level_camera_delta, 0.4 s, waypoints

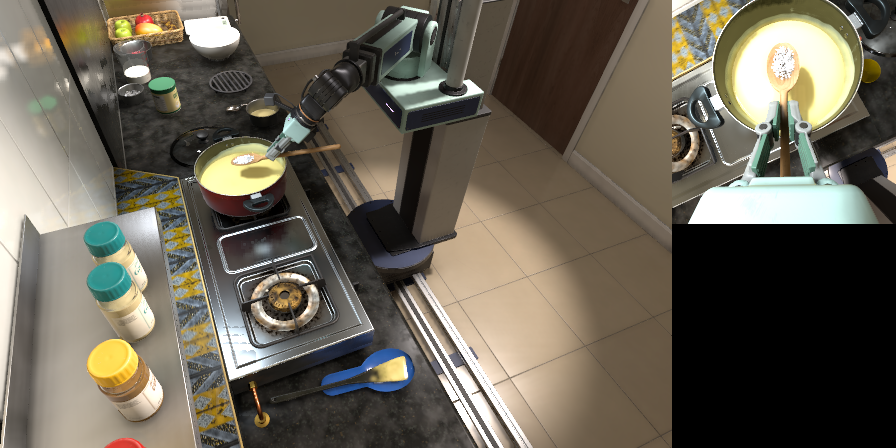R -154 733 932, -63 77 -2, 4 6 100, 9. Base. Camera 996, 1 73 68, 100 -1 0

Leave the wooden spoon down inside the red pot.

R488498500498500460491 B500500500
